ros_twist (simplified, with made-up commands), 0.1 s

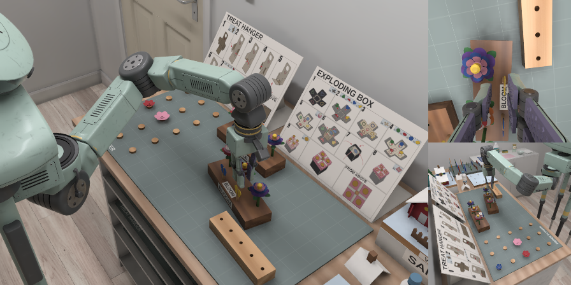R 625 -192 140, 0 0 -100, -98 17 0, 20. Base. Camera 78 -826 955, 44 62 -65, 82 -57 1

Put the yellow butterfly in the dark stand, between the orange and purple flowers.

twist: {linear: {x: 0.025, y: -0.132, z: 0.095}, angular: {x: -0.04, y: -0.03, z: -0.03}}
gripper: {position: 0.056}
cmd_vel: {linear: {x: 0.000, y: 0.000}, angular: {z: 0.00}}
